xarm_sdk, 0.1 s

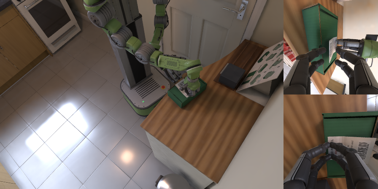R 612 11 880, 1 1 -100, -100 -2 -1, 0, tips 19 -7 146, 18 3 146, -18 6 146, -18 -4 146. L 490 6 900, 88 4 -47, 47 -2 88, 24, tips 19 20 147, 18 -20 146, -18 -26 147, -18 19 146. Base. Camera 1038 -482 1962, -48 19 -85, 58 80 -14
right.set_servo_cartesian([612.4, 10.7, 880.1, -179.4, 0.4, -88.7])
right.set_gripper_position(0)
right.move_thumb(18.6, -7.3, 145.9)
right.move_index(18.4, 3.3, 146.1)
right.move_middle(-18.4, 5.8, 146.5)
right.move_ring(-18.4, -4.4, 146.3)
left.set_servo_cartesian([490.1, 5.6, 899.8, 117.8, -2.1, 91.3])
left.set_gripper_position(164)
left.move_thumb(18.8, 20.2, 147.0)
left.move_index(18.4, -20.0, 146.3)
left.move_middle(-18.4, -26.3, 147.2)
left.move_ring(-18.4, 19.3, 146.1)
base.move(0.0, 0.0, 0.0)

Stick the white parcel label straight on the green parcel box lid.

right.set_servo_cartesian([609.6, 9.0, 869.3, -180.0, -0.1, -88.8])
right.move_thumb(18.6, 3.4, 140.9)
right.move_index(18.4, -12.6, 138.3)
right.move_middle(-18.4, -13.0, 138.1)
right.move_ring(-18.4, 13.1, 138.0)
left.set_servo_cartesian([463.3, 5.4, 901.4, 118.0, -2.2, 91.2])
left.move_index(18.4, -20.1, 146.3)
left.move_middle(-18.4, -22.3, 147.2)
left.move_ring(-18.4, 19.4, 146.1)
base.move(-0.2, -0.1, 0.0)
